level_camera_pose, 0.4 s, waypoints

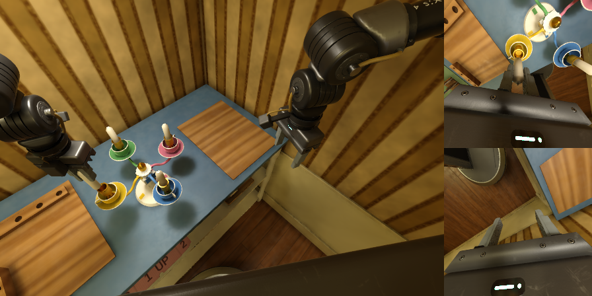R 174 448 319, 0 100 0, -39 0 92, 70. L -352 470 258, 0 100 0, 100 0 -1, 19. Base. Camera 1529, 0 80 60, 100 0 0
R544612330500600500461500592070 L412618315500600500600500499019 B500500500

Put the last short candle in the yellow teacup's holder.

R543612330 L412624317500600502600500499000
